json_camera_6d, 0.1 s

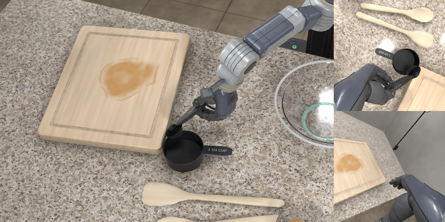R -70 -458 1620, 11 59 80, -93 35 -13, 96, tips 15 -12 123, 21 106 124, 4 106 125, -13 107 122, -28 104 102. L 83 -12 1437, -60 3 80, -48 -81 -33, 8, tips 16 -39 124, 21 -62 126, 4 -60 125, -13 -86 122, -29 -93 108. Camera 1264, -11 -60 -80
{"right": {"position": [-0.070, -0.458, 1.620], "rotation": [0.357, 0.725, -0.589, -0.928, 0.349, -0.133], "gripper": 0.096, "thumb": [0.015, -0.012, 0.123], "index": [0.021, 0.106, 0.124], "middle": [0.004, 0.106, 0.125], "ring": [-0.013, 0.107, 0.122], "little": [-0.028, 0.104, 0.102]}, "left": {"position": [0.083, -0.012, 1.437], "rotation": [-0.641, 0.579, -0.504, -0.479, -0.815, -0.326], "gripper": 0.008, "thumb": [0.016, -0.039, 0.124], "index": [0.021, -0.062, 0.126], "middle": [0.004, -0.060, 0.125], "ring": [-0.013, -0.086, 0.122], "little": [-0.029, -0.093, 0.108]}}

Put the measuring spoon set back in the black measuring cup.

{"right": {"position": [-0.070, -0.458, 1.620], "rotation": [0.357, 0.724, -0.590, -0.928, 0.348, -0.134], "gripper": 0.096, "thumb": [0.015, -0.012, 0.123], "index": [0.021, 0.106, 0.124], "middle": [0.004, 0.106, 0.125], "ring": [-0.013, 0.107, 0.122], "little": [-0.028, 0.104, 0.102]}, "left": {"position": [0.081, -0.009, 1.436], "rotation": [-0.549, 0.645, -0.532, -0.484, -0.764, -0.426], "gripper": 0.000, "thumb": [0.015, -0.041, 0.123], "index": [0.021, -0.059, 0.126], "middle": [0.004, -0.059, 0.125], "ring": [-0.013, -0.086, 0.122], "little": [-0.028, -0.092, 0.109]}}
